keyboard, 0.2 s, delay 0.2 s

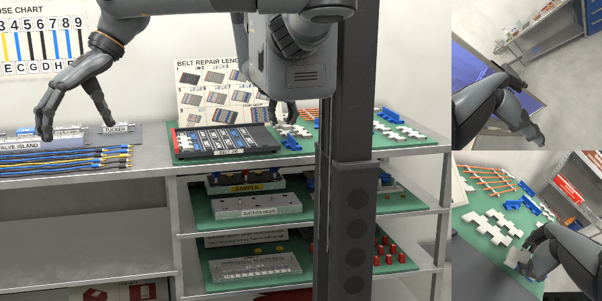R 185 508 1876, 0 100 1, 97 0 24, 32, tips 16 23 123, 26 72 124, 6 72 124, -14 68 121. L -272 246 929, 0 100 0, 85 0 52, 96, tips 17 13 122, 29 -106 123, 6 -107 125, -18 -107 121. Base. Camera 598, -1 31 95, 100 3 0

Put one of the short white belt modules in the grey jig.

R> a47 f1 w9 e1 x15 thumb 1 1 0
